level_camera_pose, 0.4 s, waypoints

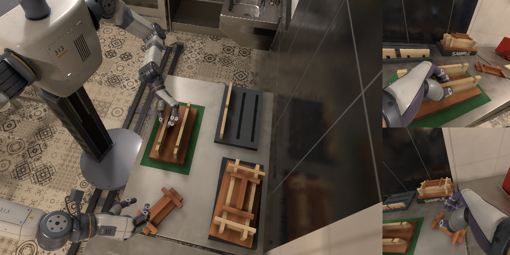R -146 751 198, 37 64 67, 88 0 -48, 27, tips 15 25 124, 21 68 125, 4 68 125, -12 68 121, -28 70 109. L -96 881 563, -15 65 -75, -96 9 27, 8, tips 16 -34 125, 21 -58 126, 4 -56 126, -12 -55 122, -27 -54 109. Base. Camera 945, 1 85 53, 100 -1 0
R464688300537564567588500452027t500500500i500500500m500500500r500500500l500500500 L476720391485565425404509527008t500500500i500500500m500500500r500500500l500500500 B500500500

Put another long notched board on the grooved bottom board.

R464688300536564568588500453028 L476720391485565426404509527028t499511499i500489499m500488499r500486500l500485500 B500501500
